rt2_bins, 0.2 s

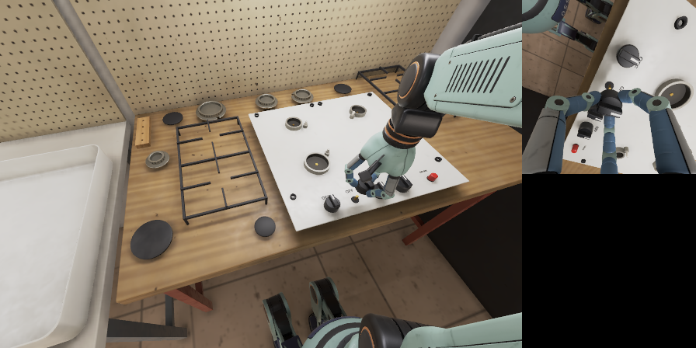R 263 -131 936, 1 0 -100, 100 -7 1, 30, tips 0 -21 145, 20 12 145, -21 13 145. Base. Head -17 53. Camera 65 188 1350, 58 -18 -79, -30 -96 0

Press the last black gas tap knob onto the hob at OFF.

0 128 128 124 127 128 124 228 128 128 128 128 128 128 128 128 128 128 128 128 128 128
